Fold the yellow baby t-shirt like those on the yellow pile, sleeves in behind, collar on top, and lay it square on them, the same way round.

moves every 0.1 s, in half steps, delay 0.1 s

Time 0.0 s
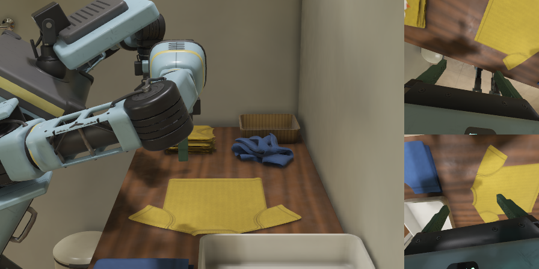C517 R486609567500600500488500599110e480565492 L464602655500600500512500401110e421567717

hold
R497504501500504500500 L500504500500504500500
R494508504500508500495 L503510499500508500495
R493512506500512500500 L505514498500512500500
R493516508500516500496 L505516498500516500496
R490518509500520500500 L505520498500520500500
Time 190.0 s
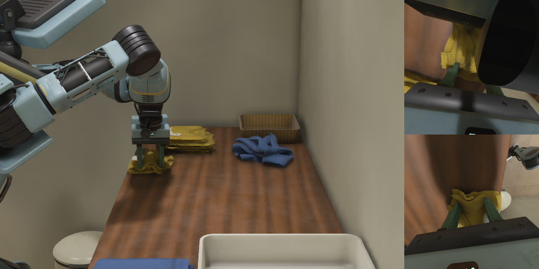C517 R458658673494599508401495485052e459557607 L457655696500600492401499486055e391598740

R497500500500500500506 L497500500500500500507
R496500501 L497500500
L497502500
hold
hold
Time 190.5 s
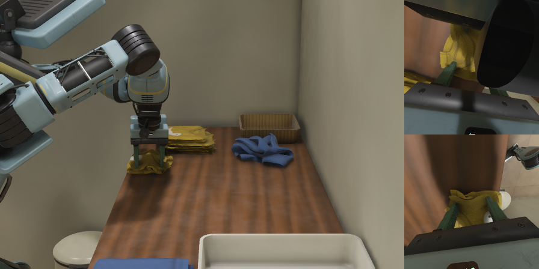C517 R457658673494600508401495485063e458556608 L457655696500600492401499486069e390599741

hold
R500502500
R500504500 L500502500
L500506500
R500504500
R497504500 L497506500
R492504500 L493506499
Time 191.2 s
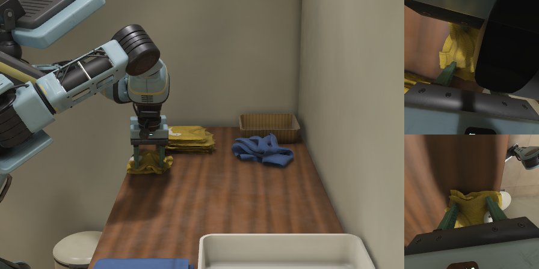C517 R457658673494599508401495486063e458556608 L456656696500600492401499486068e390599741

R486504500 L487504499
R483504500 L483502500
R480504500 L480504500
R479504499 L480504500
R476504499 L477504500
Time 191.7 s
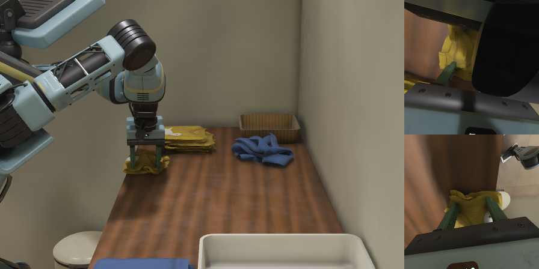C517 R454658674494599508401495486063e455553611 L453657696500600492401499486068e388599743

R476504499 L477504500
R477504500 L479506502
R480504500 L480504500
R482504499 L483504500
R484504499 L486504500
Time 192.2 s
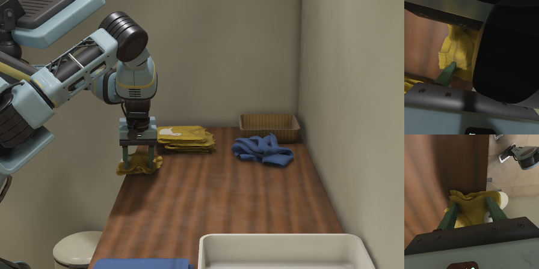C517 R448658674494600508401495485063e450549615 L448657696501600492401499486069e385600746

R487504499 L489504500499500501497
L494504500499500501509
hold
hold
hold
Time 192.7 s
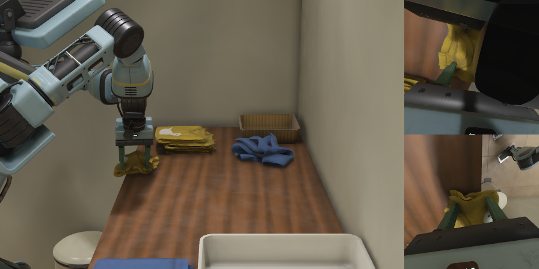C517 R446658674494600508401496485063e448547617 L446657696500600492401499486068e384600747

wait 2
L500504500
R500506500 L500506500
R497506500 L497506500
R492504500 L492504500
R487504499499500504500 L487504501500500503500
R483504497499500507500 L483506500
R482504499499500507500 L482506499499500504500
R479504499499500507500 L479504499
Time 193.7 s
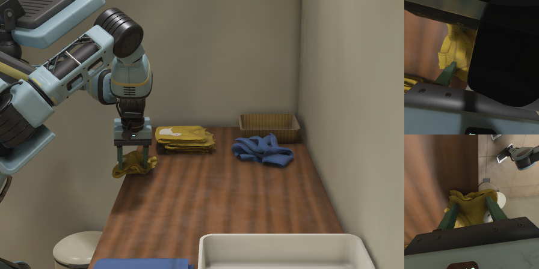C517 R444658674493599508401494486064e448547617 L443658696500600492401499486068e383601748

R476502499497500509500 L477504500
R476502499497500509500 L476506502500500506500
R479504499499500507500 L479506502
R482502499499500507500 L480504500
R483502500499500507500 L480506500
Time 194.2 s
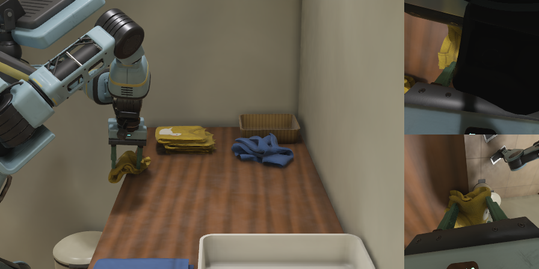C517 R439658674488599507402489486064e448548617 L438657696499600492401497486068e380601750

R483504500 L484506502499500504500
R489504500499500504500 L489504500
hold
R497504500 L497506500
hold
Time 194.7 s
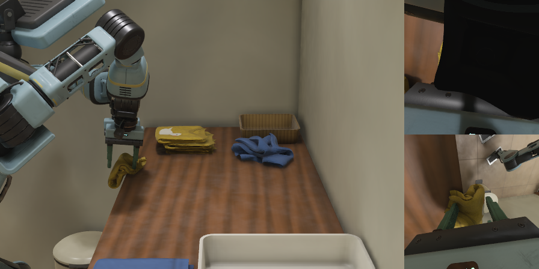C517 R436658674485599506402486486063e448548617 L435657696498600491401496486068e378601752

hold
hold
hold
hold
hold
R499506499
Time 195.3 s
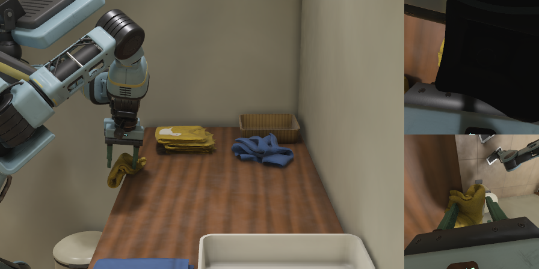C517 R436658674485599506402486486063e448548617 L435657696498600491401496486068e378601752

hold
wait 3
R504504499 L506506500
R511506500 L513506501
R518508501500500500500 L518506501
R523506500 L524506501
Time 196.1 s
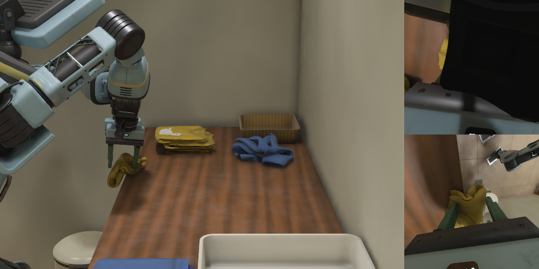C517 R437658674485599506402486486063e449549616 L436658696497600491401496486067e379601751

R525506500500500500500 L527506501
R528508500500500500500 L527506501
R528508500 L528506500
R528508500499500499500 L530506501
R528508500 L527506501
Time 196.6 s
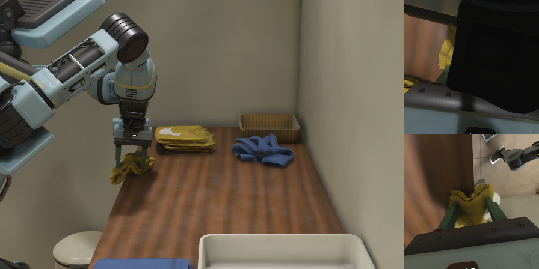C517 R443658674486599507402487486063e451550615 L442658696497600491401496486067e383601748

R525510500500500500500 L525508503
R521510498501500499500 L521506501
R518508498 L517506500
hold
hold
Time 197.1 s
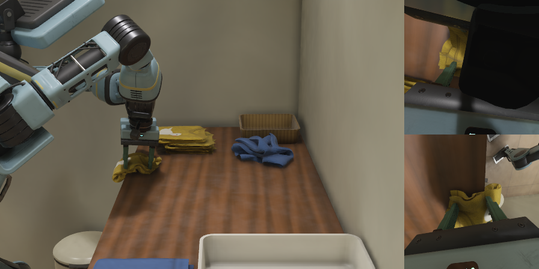C517 R449658674488599508402489485063e452551614 L448658696497600491401496486067e386601745

L503506503
hold
hold
hold
R504506499
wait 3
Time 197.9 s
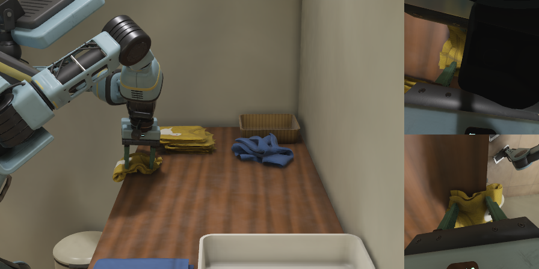C517 R449658674488599507402489485063e453551613 L448658696497600491401496486067e386601744

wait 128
R507506499 L507506501500498503500
R511506500497502503500 L513506501501498504500
R517506500499502504500 L517506503500500506500
R518506498499500504500 L518506501499502507500
R520508500499500504500 L521506501499500507500
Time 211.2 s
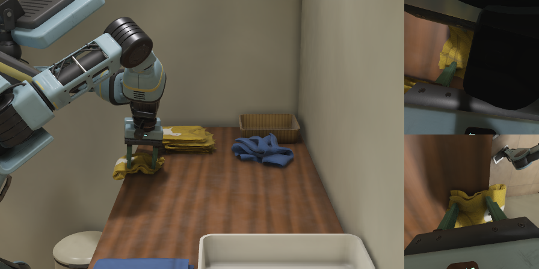C517 R451658674486599507402487486063e454553613 L451657696494599491401493486067e388601743

R521508501500500506500 L524506501499500507500
R524508498500500506500 L523506503500500508500
R524510498499500504500 L521508501500500508500
R521510498497500506500 L521508501499500507500
R520510500 L520508503499500507500
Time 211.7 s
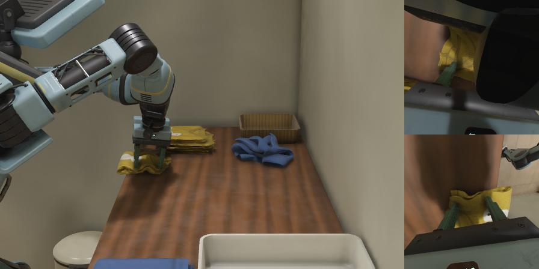C517 R456658674483598507402484486062e457556611 L456657696489599490402487486067e393601737

R517510500499500504500 L518508501499500507500
R514510500 L514510500500500506500
R510510499 L508510500
hold
hold
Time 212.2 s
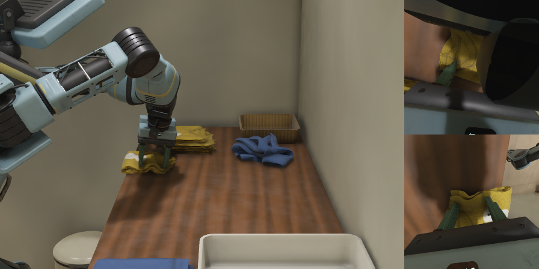C517 R459658674482598506403483486063e458558610 L459656696486599490402485486067e396600732

L501510501
R503508497
L501508501
hold
R501508499 L501508501
L501506501
R501508499500500500500 L501508501500500500500
R501510499500500494500 L500510500500500494500
R501512499500500489500 L500512500500500492500
R501512499501500484500 L499512501501500487500
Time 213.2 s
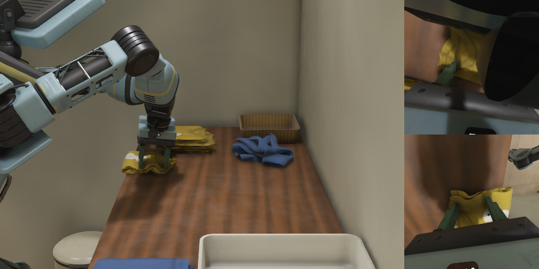C517 R460658674485599507402486486063e458557610 L459657696489599490402488486067e396601733

R501512499501500484500 L500510500501500487500
R501510499501500487500 L500510500500500489500
R501508499501500490500 L500508500501500493500
hold
R500508497500500500504 L500508500500500500504
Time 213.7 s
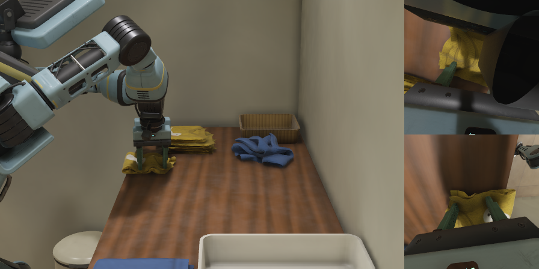C517 R460659674497600508401498486063e453552614 L459657696499600492401498486068e392601738

L499508501
R496508496500500500505 L496508501500500500504
R493508496 L496508501
R493508496497500500505 L496508501500500500504
L496508501
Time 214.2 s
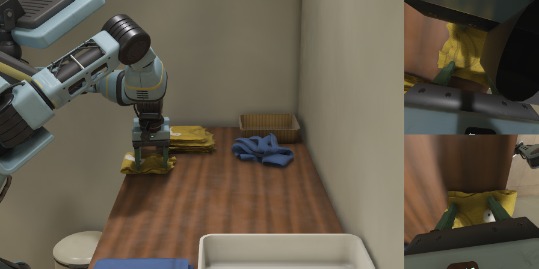C517 R459659673497600509401498486075e452551613 L459658696499600492401498486077e392601738

R496508496 L496508501
hold
R497508497
hold
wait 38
R497494497 L499494501
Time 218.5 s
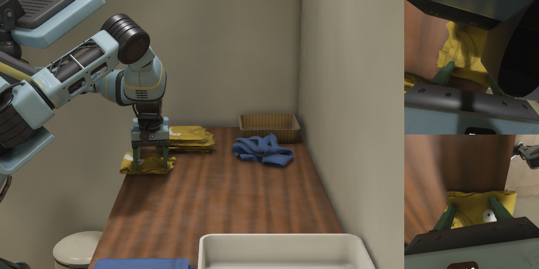C517 R458659673497600509401498486076e452550614 L458658696500600492401498486078e391601739

R497480497 L500480503
R499470499 L500470503500500500497
R500464500500498500497 L500464503500500500495
R499464499501492499500 L500464503501502496496
R500464497501484499500 L503462506503504491491
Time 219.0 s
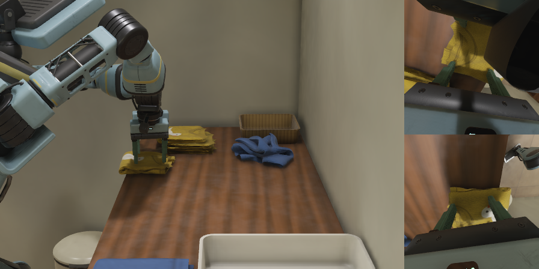C517 R458652673497600508401498484073e451547611 L458651697500600492401498486073e391599739

R500464494500474497500e511494472 L503462514501504490500
R500466494500468497495e521504465 L502464524503504491481
R500470492500468497500e525510463 L503466531504506490500
R500474492501468499497e524514465 L503470534504506490490
R500480494501466499500e524520470 L504476533503506491500
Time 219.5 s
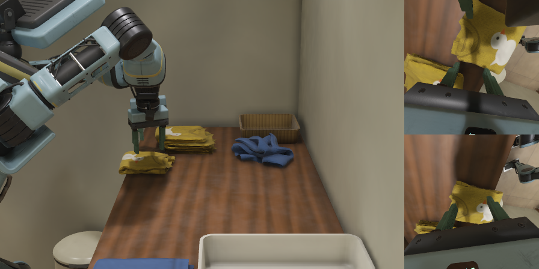C517 R458643671497600508409501460065e454546603 L459641702509599495401508491048e388594743

R500486494500466497497e522522474 L504482533503504491490
R501488496500468497500e522524477 L506484531504504490500
R500490497500468497496e524530479 L506488531504504490491
R500490497500466497500e521528479 L506490531504506490500
R500494497501466499497e518528484 L504492530504506490490
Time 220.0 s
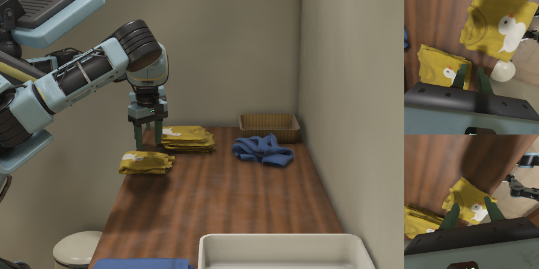C517 R458639670497600508426503433058e460552596 L460636711517598497402517496025e384591748

R500496497501468499500 L504494527504504490500
R500498497500470497500 L504496524503504491500
R500498500500480497500 L502500516
hold
hold
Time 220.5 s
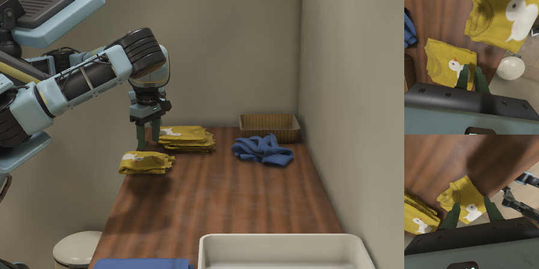C517 R458638669497600508445505417055e463556593 L461635717524597499403524500015e379591752

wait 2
B499500500
B490501500
L500500500 B476502500
L494496497501500499500 B465503500
L493494496 B463504500
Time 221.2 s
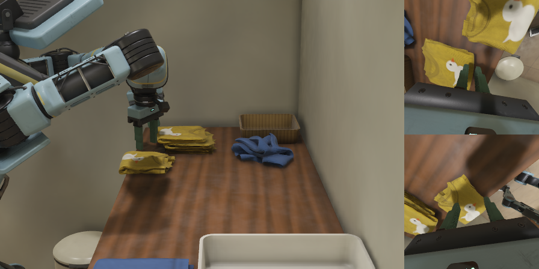C517 R455639668496600508444504417055e459556592 L458636716523597499403523500015e375591750

B472503500
hold
hold
hold
hold
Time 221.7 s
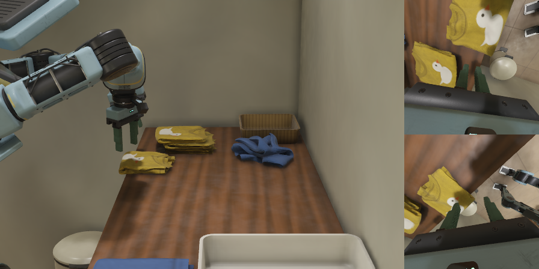C517 R443638663497600508444505417055e448556587 L446635710524597500403524500015e365591745

hold
hold
hold
R497500500503486494500 L499502504500500494497
R490500501507474487500 L496500507500500489500
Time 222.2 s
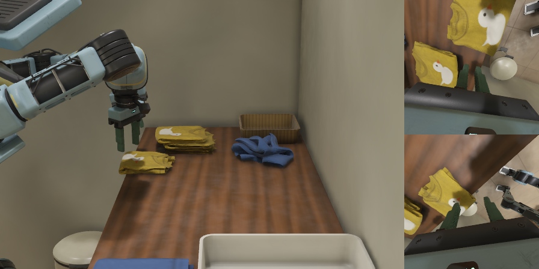C517 R444638663497600508444505417055e449556587 L447635711524597500403524500015e365591745

R487500501508468483500 L494500509500500489500
R490500501506468483500e500498494 L499502510500500489497
R490502501506468483500e501500496 L499504510499500487500
R487502501506468483500e500498497 L499502510500500486500
R487502501504468482500e501502499 L497502511501500487500
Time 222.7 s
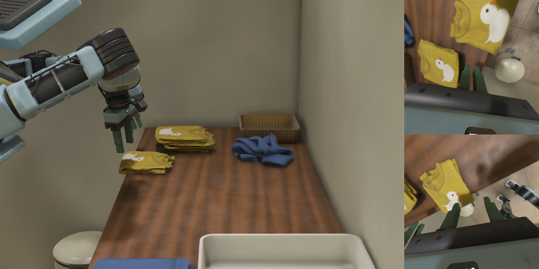C517 R441638663508599514471516406055e448555586 L446636713534594499406534500009e360593749

R487502501503470483500e506512497 L497504511500500489500
R489502503503470483500e503506500 L497504511499500487500
R489502503501472482500e499500504 L499504510500500489503
R492500503501482487500e507514499 L499502507501500493503
R497500500e520542491 L499502501500500497503
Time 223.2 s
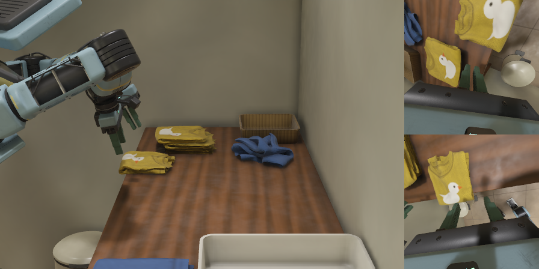C517 R438639664519596521502521402055e449556586 L446637716545589500411545500009e353596753

Re525556486 L500500500500500500503
Re523558489 L501502499500500500503
Re518556493 L500500500500500500503
Re516558496 L500500500500500500495
R497502500500494497500e510544499 L500502503500500497489
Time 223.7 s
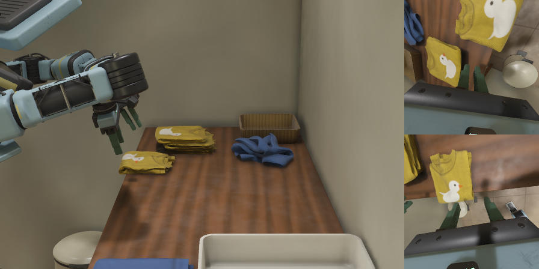C517 R437639664521595522505521402055e454569583 L446637716546589500411546500012e353596753

R493504501500482489500e501518507 L499502507500500492500
R487502504500472480500 L497502511500500489500
R484502504498470479500 L497506511500500489500
R486502503498470479500 L499506510499500487500
R486504503498470479500 L499508510500500486500
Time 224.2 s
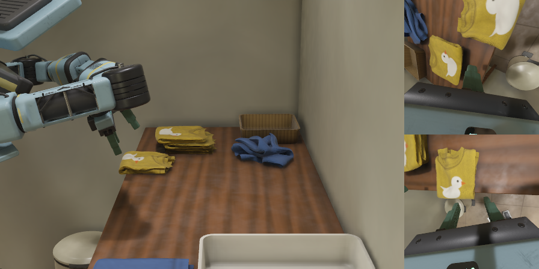C517 R435639665528593526525519405055e455574584 L445638718552585500415552500000e349598755

R484504504497472477500 L499508510501500487500
R486504506497472477500 L500508511500500489500
R486506506494472477500 L501508513499500487500
R484508504494472477500e490484524 L501510513500500486500
R484508504494474477500 L500510511501500487500
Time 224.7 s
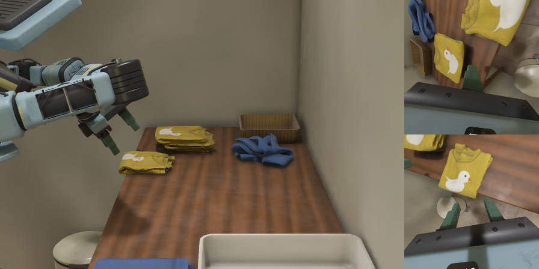C517 R431640666538587532552508415055e453572589 L445640721562578500422562499000e343601757

R484506507493474476500 L501510510500500489500
R486508506493474476500 L504510510500500489500
R486510506493474476500 L503512511500500486500
R489510506491476475500 L503510508500500486500
R490510507491476475500 L504510507500500489500
